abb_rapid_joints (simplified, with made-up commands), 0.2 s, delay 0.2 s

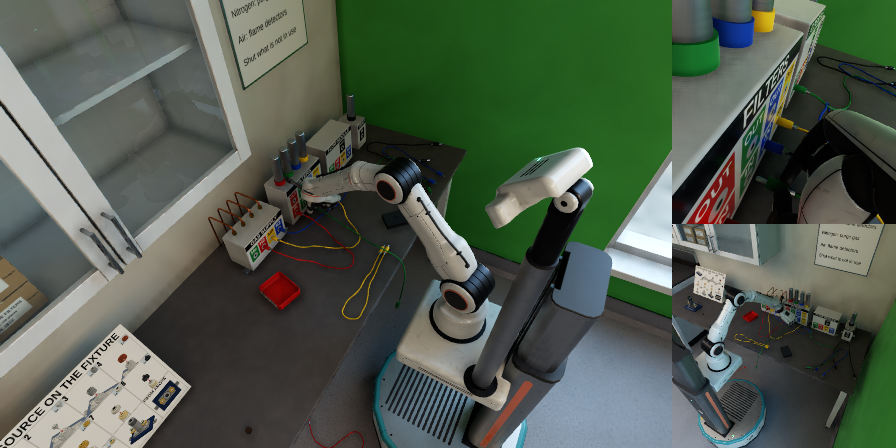R joints 12 38 91 -61 44 112, 749 -230 873, 34 9 -94, 0 -100 -9, 0, tips 26 54 154, 26 81 156, 9 65 86, -15 62 77, -32 61 70. Torso joints 508. Base. Camera -6 684 2049, 39 -55 -73, -85 -51 -7
MoveAbsJ [11.5,38.4,90.6,-61.1,43.6,111.8], v10, fine, tool0;
g_MoveTo 0.0;
Set_thumb [25.7,53.8,154.3];
Set_index [25.8,80.9,156.0];
Set_middle [8.9,65.2,85.7];
Set_ring [-14.7,61.9,77.4];
Set_little [-31.9,60.7,70.2];
Set_torso [507.6];
Set_base [0.0,0.0,0.0];

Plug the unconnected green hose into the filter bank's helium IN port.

MoveAbsJ [11.2,38.4,90.6,-61.3,43.7,112.1], v10, fine, tool0;
Set_thumb [26.7,69.8,146.2];
Set_index [28.8,64.9,148.0];
Set_middle [8.9,64.7,86.4];
Set_ring [-14.7,62.0,78.0];
Set_little [-31.4,60.1,70.3];
